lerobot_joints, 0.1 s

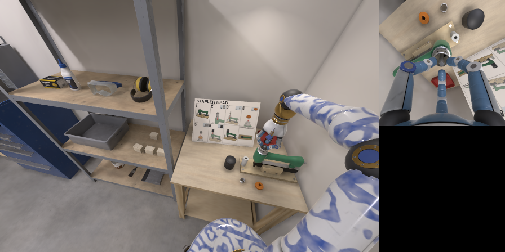R joints 37 33 47 85 -25 73 -23, 554 -47 219, 0 0 -100, 81 59 0, 23, tips 0 -19 146, 17 10 146, -17 10 147. Torso joints 461. Head 18 42. Camera 20 177 732, 71 23 -67, 31 -95 0
{"j1.pos": 37.0, "j2.pos": 32.7, "j3.pos": 47.1, "j4.pos": 84.5, "j5.pos": -24.7, "j6.pos": 73.3, "j7.pos": -23.4, "grip.pos": 16, "thumb_x.pos": 0.0, "thumb_y.pos": -19.5, "thumb_z.pos": 146.2, "index_x.pos": 16.7, "index_y.pos": 9.7, "index_z.pos": 146.1, "middle_x.pos": -17.3, "middle_y.pos": 9.7, "middle_z.pos": 146.7, "t1.pos": 460.9, "pan.pos": 18.1, "tilt.pos": 42.0}

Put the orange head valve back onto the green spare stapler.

{"j1.pos": 37.6, "j2.pos": 30.4, "j3.pos": 47.1, "j4.pos": 83.7, "j5.pos": -22.7, "j6.pos": 75.6, "j7.pos": -21.7, "grip.pos": 17, "thumb_x.pos": 0.0, "thumb_y.pos": -21.0, "thumb_z.pos": 146.7, "index_x.pos": 18.3, "index_y.pos": 10.8, "index_z.pos": 146.6, "middle_x.pos": -18.5, "middle_y.pos": 11.1, "middle_z.pos": 146.5, "t1.pos": 460.9, "pan.pos": 18.1, "tilt.pos": 42.0}
